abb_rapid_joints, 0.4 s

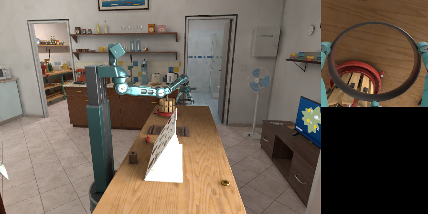R joints -27 73 49 25 -90 145, 619 330 152, 0 0 -100, -36 -93 0, 148, tips 0 -89 149, 77 44 150, -77 44 149. Torso joints 548. Base. Camera 530 -1554 635, -8 96 -28, 100 8 0
MoveAbsJ [-27.3,72.9,48.8,25.3,-89.9,145.4], vmax, fine, tool0;
g_MoveTo 147.8;
Set_thumb [0.0,-89.3,148.8];
Set_index [77.0,44.5,149.5];
Set_middle [-76.9,44.4,149.4];
Set_torso [548.0];
Set_base [0.0,0.0,0.0];

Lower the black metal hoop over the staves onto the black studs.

MoveAbsJ [-27.2,72.3,50.6,25.3,-90.9,145.8], vmax, fine, tool0;
g_MoveTo 146.6;
Set_thumb [0.0,-72.5,153.7];
Set_index [53.2,28.6,157.5];
Set_middle [-55.9,30.4,156.4];
Set_base [-47.4,2.3,-6.0];
